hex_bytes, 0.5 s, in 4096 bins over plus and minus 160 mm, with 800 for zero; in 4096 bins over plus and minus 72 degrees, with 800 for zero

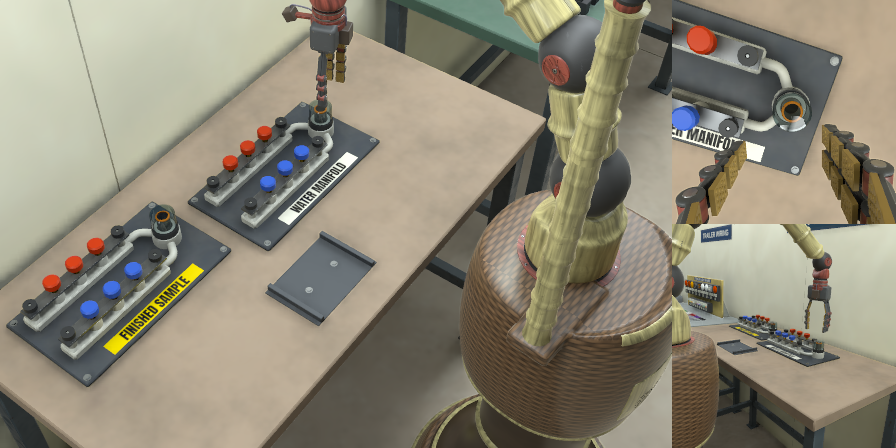R -20 1261 1475, -1 100 0, 28 0 96, 74. Base. Camera 2297, 0 76 66, 100 0 0

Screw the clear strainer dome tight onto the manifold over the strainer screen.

57A6895F77FF80669964D800800800
